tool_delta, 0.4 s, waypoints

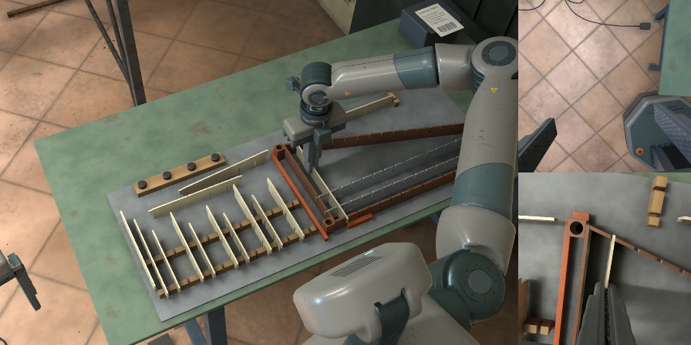R 117 1221 974, 0 100 0, 90 0 43, 2. L -427 1019 484, 0 100 0, 79 0 62, 128. Base. Camera 1257, 0 79 62, 100 0 0

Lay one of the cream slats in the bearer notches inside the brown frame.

R500499501500500500514 L500500500 B500500500
